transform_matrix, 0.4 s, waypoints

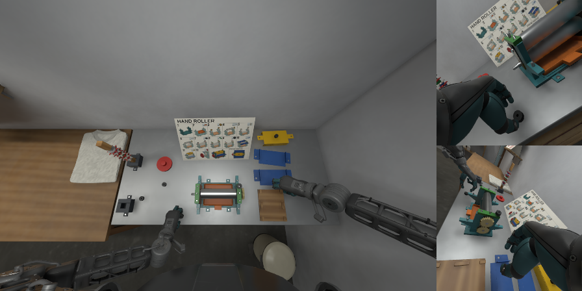R 276 -292 1005, 0 1 -100, 54 84 1, 33, tips 15 23 124, 24 70 125, 6 71 125, -10 41 66. L 143 209 854, 1 0 -100, -100 0 -1, 37, tips 15 -21 124, 24 -72 126, 6 -72 125, -10 -40 66. Base. Head 0 69. Camera 216 0 1722, 36 0 -93, 0 -100 0
right matrix: -0.844 0.537 0.000 0.276 0.537 0.844 0.008 -0.292 0.004 0.007 -1.000 1.005; gripper: 0.033; thumb: 0.015 0.023 0.124; index: 0.024 0.070 0.125; middle: 0.006 0.071 0.125; ring: -0.010 0.041 0.066
left matrix: 0.002 -1.000 0.006 0.143 -1.000 -0.002 -0.001 0.209 0.001 -0.006 -1.000 0.854; gripper: 0.037; thumb: 0.015 -0.021 0.124; index: 0.024 -0.072 0.126; middle: 0.006 -0.072 0.125; ring: -0.010 -0.040 0.066
base: 0.000 0.000 0.000
head: 0.001 1.201

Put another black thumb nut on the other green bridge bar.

right matrix: -0.844 0.536 0.000 0.276 0.536 0.844 0.008 -0.293 0.004 0.006 -1.000 1.005; index: 0.024 0.071 0.126
left matrix: 0.002 -1.000 0.007 0.143 -1.000 -0.002 -0.001 0.208 0.001 -0.007 -1.000 0.816; middle: 0.006 -0.073 0.125
